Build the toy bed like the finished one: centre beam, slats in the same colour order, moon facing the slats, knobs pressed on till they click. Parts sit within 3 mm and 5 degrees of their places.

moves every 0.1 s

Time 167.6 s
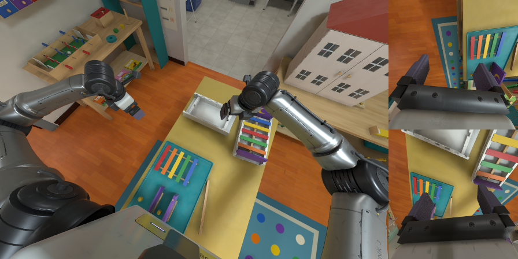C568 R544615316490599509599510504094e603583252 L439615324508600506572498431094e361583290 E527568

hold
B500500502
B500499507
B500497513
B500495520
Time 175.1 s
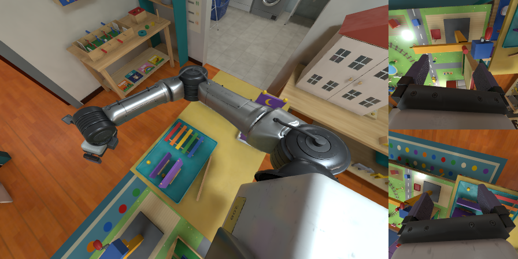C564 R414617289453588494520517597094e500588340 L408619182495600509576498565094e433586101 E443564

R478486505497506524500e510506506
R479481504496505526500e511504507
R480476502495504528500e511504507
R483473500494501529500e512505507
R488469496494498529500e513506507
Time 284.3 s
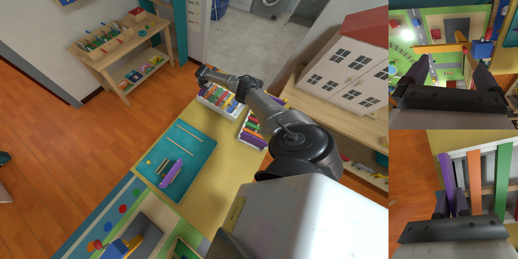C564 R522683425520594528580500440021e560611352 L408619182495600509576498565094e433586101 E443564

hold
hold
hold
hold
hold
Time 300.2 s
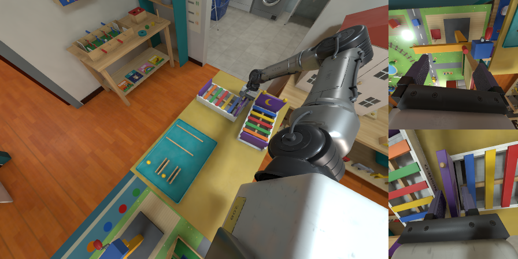C564 R578670378481595475420500560036e612563344 L408619181495600509576498564094e433586100 E443564

hold
R500495500
R499488499
R497477497500501500500
R493469495501502500508
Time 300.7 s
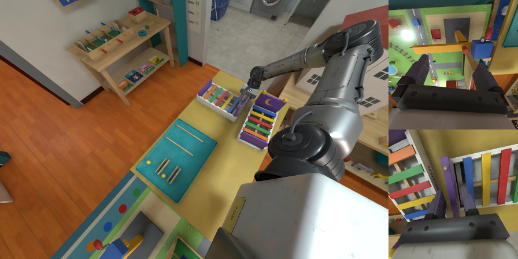C564 R577663377480595476421500561036e614559342 L408619181495600509576498564094e433586100 E443564

R486465488501505499500e514479486
R479468481501508499500e512478486
R472479474501510499500
R466490470501512498500
R461499467502514498500
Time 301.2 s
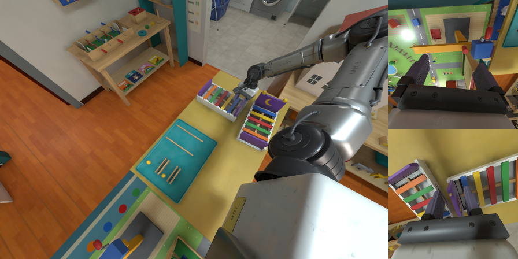C564 R563651364480596482433500574044e617549337 L408620181495600509576498564094e433586100 E443564

R460506464502515498500
R460510463501515498500
R460511463501515498500
R460511464501515498500
R460511464501516498500
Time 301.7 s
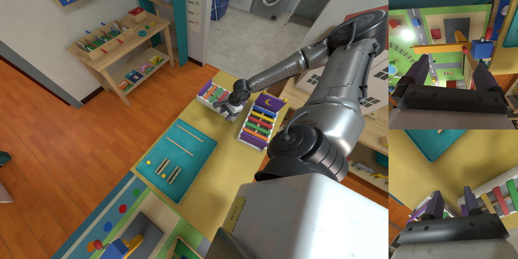C564 R542657345480597490455500589044e611555343 L408620181495600509576498564094e433587100 E443564

R460511465501516497500
R460511465501515497500
R460511464502515497500
R461512464501515497500
R460512464501515497500
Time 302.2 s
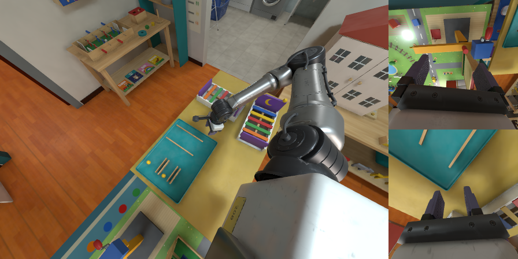C564 R520663325484599497481500598044e600580350 L408620181495600509576498564094e433587100 E443564

R460511464500515497500e459557505
R461511464500515497500e454554501
R461511464500515497500
R461511463500515497500
R461511463500515497500
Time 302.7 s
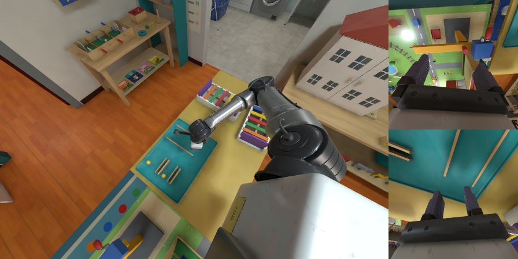C564 R498668307489599501509500600044e575610351 L408619182495600509576498565094e433586101 E443564

R461511463500515497500
R461511463499515497500
R461511463499514497500
R461511463499514497500
R461511463499515498500
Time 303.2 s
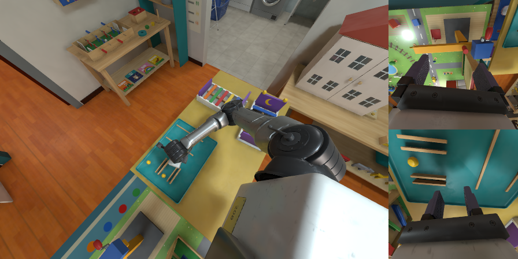C564 R477675287496600502536500593044e547631337 L408619182495600509576498565094e433586101 E443564

R461511464499515498500
R464512466499513498500
R468513470499511498500
R476514477499509499500
R484513485499506499500
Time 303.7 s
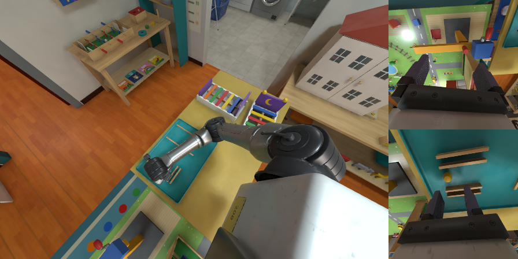C564 R460682272500600500555500584044e528641320 L408619182495600509576498565094e433586101 E443564

R492511492499503500500
R496507496500502500500
R499504499
hold
hold
hold
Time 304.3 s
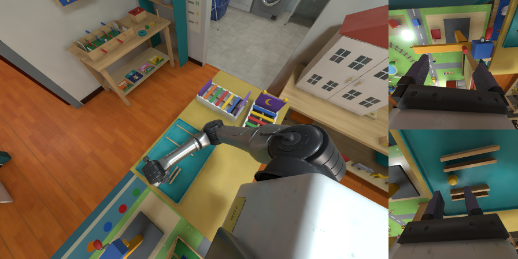C564 R459684270500600500557500582044e526642316 L408619182495600509576498565094e433586101 E443564

hold
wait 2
R499502501
R498505502
R496510503
R495514504
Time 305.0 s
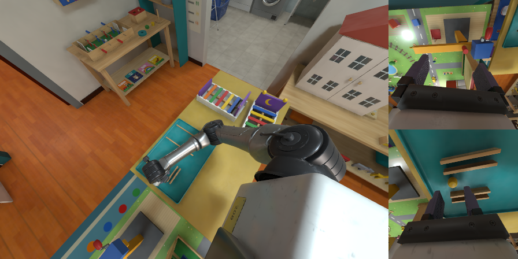C564 R458687271500600500557500582044e526642316 L408619182495600509576498565094e433586101 E443564

R495517504
R496518503
R498516502
R500513501
R500510500
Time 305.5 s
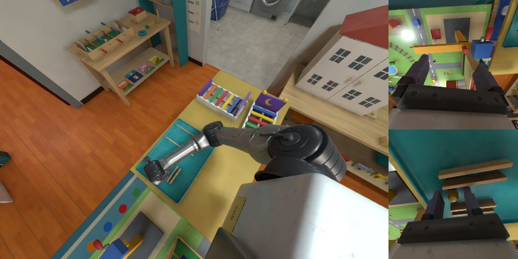C564 R456695272500600500557500582044e526643314 L408619182495600509576498565094e433586101 E443564

R500506500
hold
hold
R500500500500500500460
R500500500500500500460
R500500500500500500460
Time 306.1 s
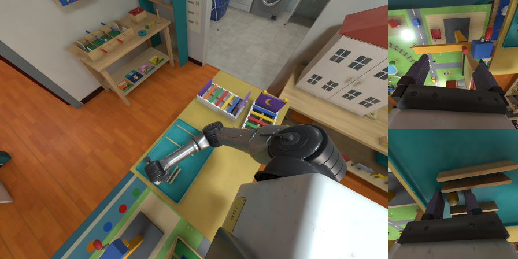C564 R456697272500600500557500582044e526644314 L408619182495600509576498565094e433586101 E443564

hold
R500500500500500500464
hold
hold
hold
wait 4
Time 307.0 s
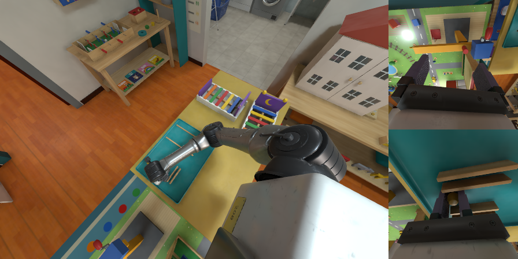C564 R456697272500600500557500582022e526644314 L408619182495600509576498565094e433586101 E443564

R501496502
R504491504
R510484509500502500500
R517479514500503500500
R525478522500504500500
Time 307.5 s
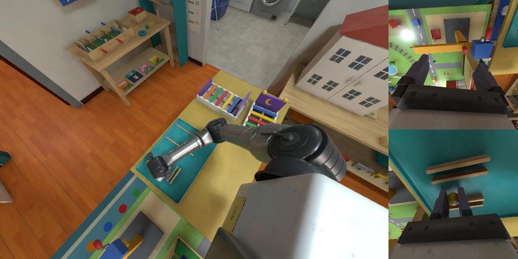C564 R462689277500600500559500581022e530642319 L408619182495600509576498565094e433586101 E443564

R532480528500505500500
R537483532500506500500
R539486534500507499500
R540487535500507499500
R540487535500507500500
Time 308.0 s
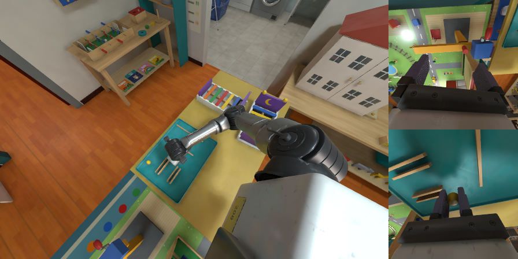C564 R482680295500600500569500573022e551636333 L408619182495599509576498565094e433586101 E443564

R540487535500506500500
R540487535499506500500
R539486535500507500500e544466522
R539486535500507499500
R539487535500507499500
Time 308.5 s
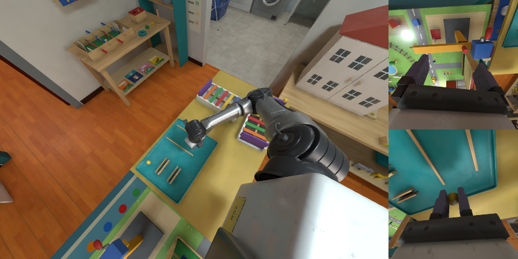C564 R503673313500600500577500564022e575620345 L408619182495599509576498565094e433586101 E443564

R540487535500506500500
R540487535500506500500
R540487535500507500500
R539487535500507500500
R540487535500507500500
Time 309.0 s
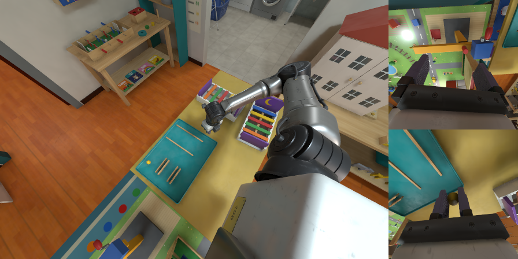C564 R525666332500600500584500554022e597592350 L408619182495599509576498565094e433586101 E443564

R540486535500507499500
R540486535500506499500
R539486535500506500500
R540487535500507500500
R540487535500507500500
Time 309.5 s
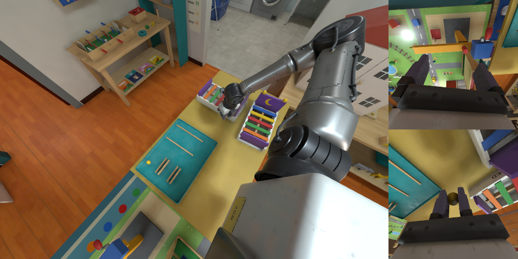C564 R546659351500600500590500543022e605559349 L408619182495600509576498565094e433586101 E443564

R540487535500507500500e506457489
R540486535500507500500e506464488
R540486535500506500500
R539486535500506500500
R539487535500507499500
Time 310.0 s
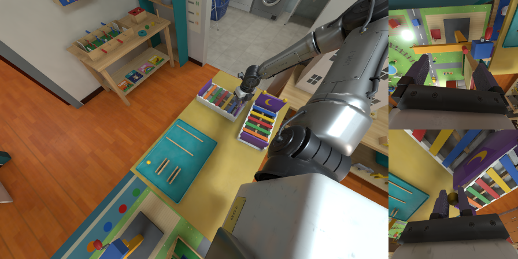C564 R568651369500600500595500531022e608540342 L408619181495599509576498564094e433586100 E443564

R539488534501507499500
R538490532500506500500
R534494529500505500500
R529500526500505500500
R521508519500504500500
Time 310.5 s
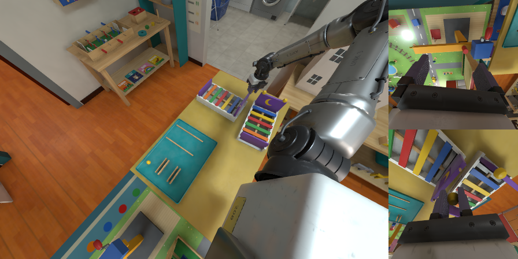C564 R587649384500600500598500520022e612539339 L408620181495600509576498564094e433586100 E443564

R514514512
R508517506500501500500
R504517503
R501512501
R500508500
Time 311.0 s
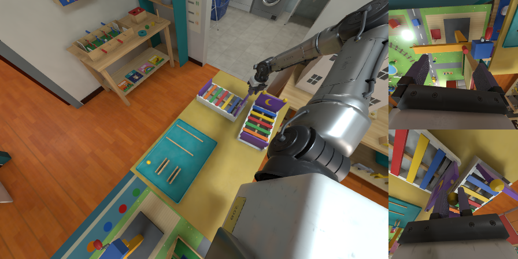C564 R590656387499600500598501519022e612545341 L408619181495600509576498564094e433586100 E443564

hold
R500501500
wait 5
R500500501
R500501503
R499501505
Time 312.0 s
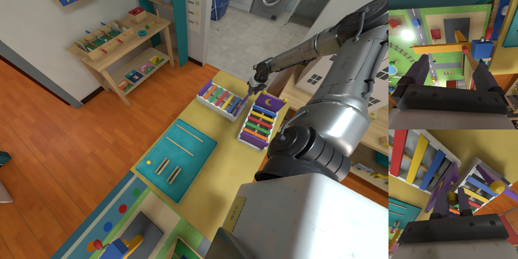C564 R590657388500600500598501519022e611547342 L408619181495600509576498564094e433586100 E443564

R499501506
R499501506
R499501506
R499502506
R499502505
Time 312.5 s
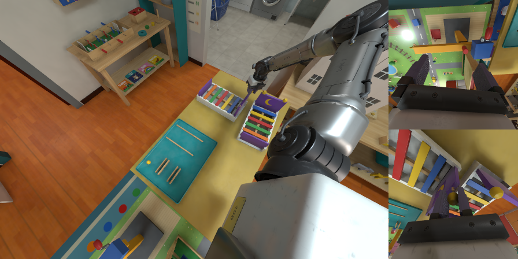C564 R589658391500600500598501519022e611549343 L408619181495600509576498564094e433586100 E443564

R499502504
R500503503
R500503502
R500503500
R500503500
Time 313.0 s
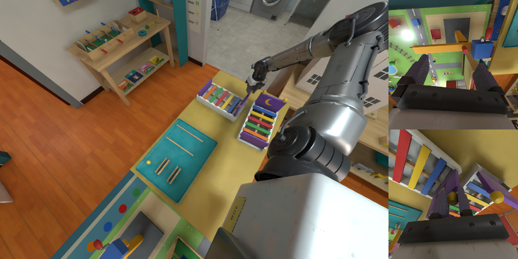C564 R589659392499600500598501519022e611551343 L408619181495600509576498564094e433586100 E443564

R500504500
R500504500
R500504499
R500504500
R500505500
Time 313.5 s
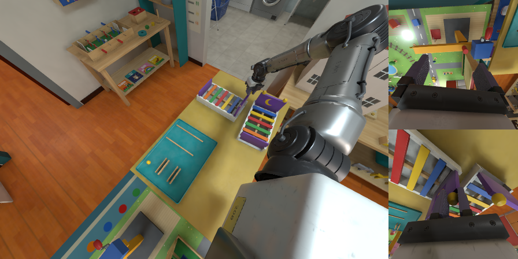C564 R589661392500600500598501519022e610552344 L408619181495600509576498564094e433586100 E443564

R500505500
R500507499
hold
R500500498
hold
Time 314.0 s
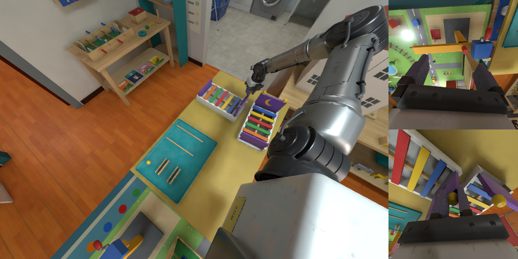C564 R589661392499600500598501519022e610553344 L408620181495600509576498564094e433587100 E443564

hold
hold
hold
hold
R500502499
R500504499
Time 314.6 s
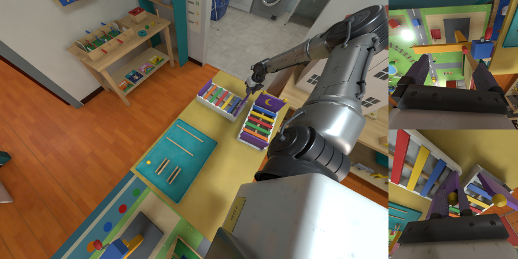C564 R589661392499600500598501519022e610552344 L408619181495600509576498564094e433586100 E443564

R500505499
R501506499
R500507499
R500509498
R500509497500500499500
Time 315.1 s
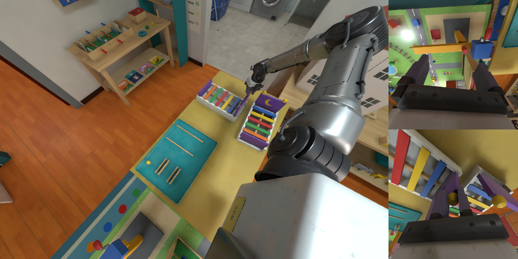C564 R589662392500600500598500519022e610553344 L408620182495599509576498564094e433587100 E443564

hold
hold
hold
R500504499
R500501499500500500516
R500501500
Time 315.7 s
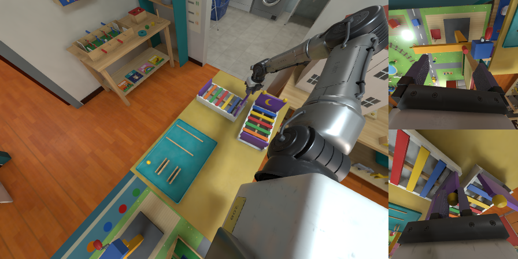C564 R589662392500600500598500519022e610553344 L408619181495600509576498564094e433586100 E443564

hold
hold
R500500500
hold
hold
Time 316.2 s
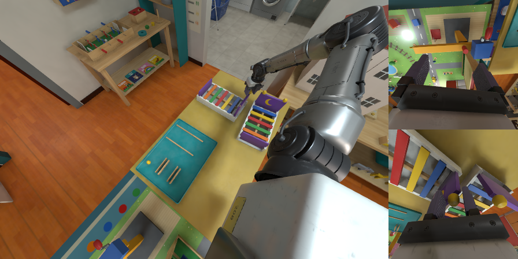C564 R589662392500600500598500519038e610553344 L408619181495600509576498564094e433586100 E443564

hold
R500495500
R499488499
R496478497500499500500
R491472494500498500506
